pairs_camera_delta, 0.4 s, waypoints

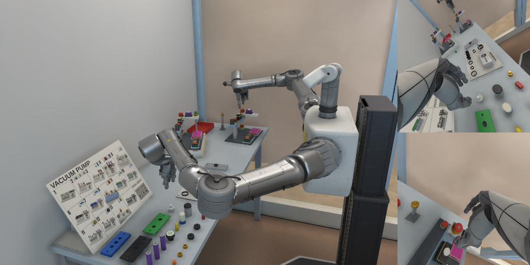R 282 -186 2096, 7 93 37, 43 -36 83, 45, tips 12 9 133, 16 92 133, 7 47 80, -11 44 71. L -122 203 1290, 5 93 36, -20 37 -91, 37, tips 14 -24 134, 26 -77 135, 7 -78 135, -11 -43 71. Base. Camera 1583, -5 -93 -36

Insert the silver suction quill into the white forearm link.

R: position x=-76 y=+18 z=+58 rotation rx=-0.3 ry=-9.8 rz=-3.4 grip=-23 thumb thumb_x=+4 thumb_y=+17 thumb_z=-10 index index_x=+1 index_y=-16 index_z=-9 middle middle_x=+0 middle_y=+0 middle_z=+0 ring ring_x=+0 ring_y=+0 ring_z=-1 | L: position x=+0 y=+0 z=+0 rotation rx=+0.7 ry=-0.3 rz=-0.2 grip=+1 thumb thumb_x=+0 thumb_y=+0 thumb_z=+0 index index_x=+0 index_y=-1 index_z=+0 middle middle_x=+0 middle_y=+0 middle_z=+0 ring ring_x=+0 ring_y=+0 ring_z=+0 | base forward=+0 left=+0 turn_left=+0.0
